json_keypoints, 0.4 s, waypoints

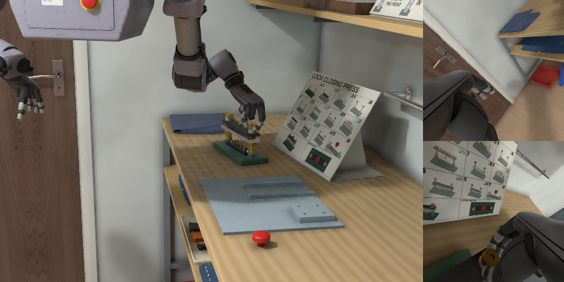R 541 -318 125, -1 -1 -100, -42 -91 1, 22, tips 15 28 124, 22 66 126, 5 64 125, -12 42 56, -28 40 52. L 320 340 175, 0 0 -100, -100 0 0, 96, tips 15 12 123, 26 -105 124, 5 -106 125, -16 -106 122, -40 -102 103. Base. Camera -1298 -578 589, 94 20 -27, 21 -98 1
{"right": {"points": [541.4, -317.7, 244.9, 549.3, -299.5, 124.7, 531.8, -337.4, 125.1], "thumb": [14.6, 28.0, 123.8], "index": [22.1, 66.0, 125.7], "middle": [5.0, 63.6, 125.4], "ring": [-11.7, 42.1, 55.7], "little": [-27.6, 39.6, 51.6]}, "left": {"points": [319.8, 339.5, 294.5, 262.0, 339.7, 174.4, 378.0, 339.7, 174.6], "thumb": [15.0, 12.0, 123.1], "index": [25.9, -105.4, 124.4], "middle": [5.0, -106.2, 125.3], "ring": [-16.1, -106.4, 121.7], "little": [-39.7, -102.0, 103.2]}, "base": [0.0, 0.0, 0.000]}

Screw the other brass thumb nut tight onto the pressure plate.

{"right": {"points": [543.4, -317.5, 246.7, 548.0, -306.1, 126.6, 535.4, -330.3, 126.9], "thumb": [18.0, 42.0, 119.9], "index": [21.1, 55.1, 122.5], "middle": [5.0, 56.7, 122.8], "ring": [-11.5, 41.7, 56.4], "little": [-27.4, 39.7, 51.5]}, "left": {"points": [319.9, 339.8, 294.7, 262.1, 339.9, 174.6, 378.1, 339.9, 174.7]}, "base": [0.1, 0.0, 0.000]}
